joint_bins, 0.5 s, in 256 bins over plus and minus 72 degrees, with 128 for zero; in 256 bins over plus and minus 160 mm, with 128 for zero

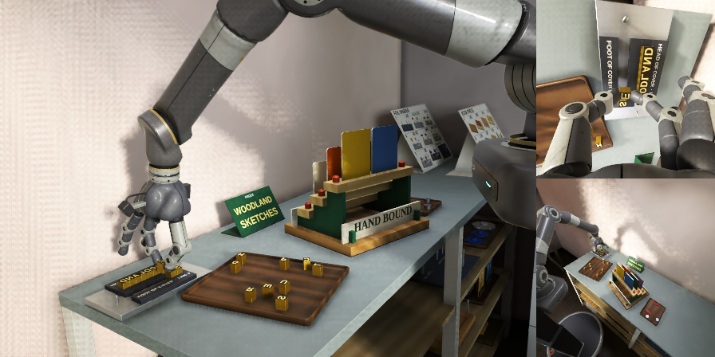R joints -19 61 -33 79 26 48 -14, 755 -33 948, 16 -7 -98, 90 -39 17, 14, tips 0 -21 175, 30 95 176, 0 17 178, -30 96 176. Torso joints 901. Base. Camera 293 763 1297, 27 -94 -21, -96 -26 -5

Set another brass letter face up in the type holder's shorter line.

128 127 131 134 134 116 127 0 128 128 128 128 128 128 128 128 128 128 128 128 128 128 128 128
